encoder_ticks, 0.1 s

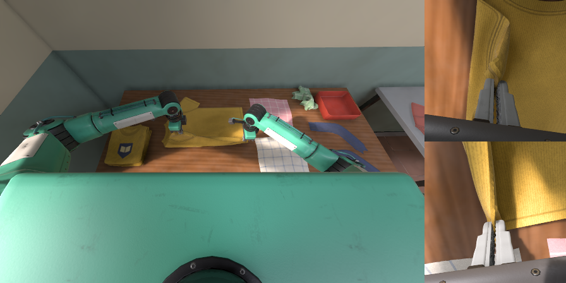R joints 29 34 -53 105 44 -95 -38, 489 -179 834, 0 0 -100, 100 0 0, 4. L joints 54 40 -78 108 60 -87 -24, 503 163 891, 0 -1 -100, 100 0 0, 5. Torso joints 754. Base. Head 0 63. Camera 119 0 1525, 45 0 -89, 0 -100 0
2380,2439,1445,3245,2543,968,1613,4,2661,2505,1163,3276,2735,1064,1772,5,754,0,0,2048,2047,2763

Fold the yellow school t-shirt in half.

2382,2437,1445,3240,2542,970,1611,3,2661,2502,1163,3268,2733,1067,1768,7,754,0,0,2048,2047,2763
